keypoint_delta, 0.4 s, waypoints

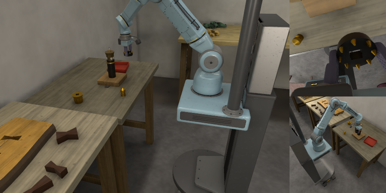R -125 446 1317, 1 100 -1, 33 1 94, 55. Base. Camera 1419, -1 49 87, 100 3 0

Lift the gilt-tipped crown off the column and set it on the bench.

R516621500503500510497500492 B500500500
